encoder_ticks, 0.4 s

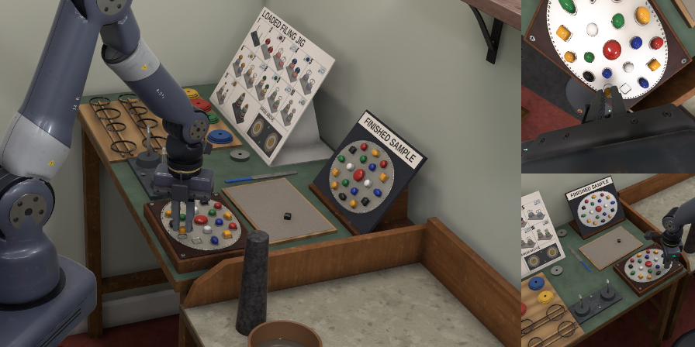R joints 26 32 109 0 39 -42, 382 -154 65, 0 0 -100, 28 -96 0, 14. Torso joints 505. Camera -943 -818 972, 83 32 -47, 39 -92 7
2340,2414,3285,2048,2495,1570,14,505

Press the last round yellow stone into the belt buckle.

2340,2438,3286,2048,2470,1571,0,505
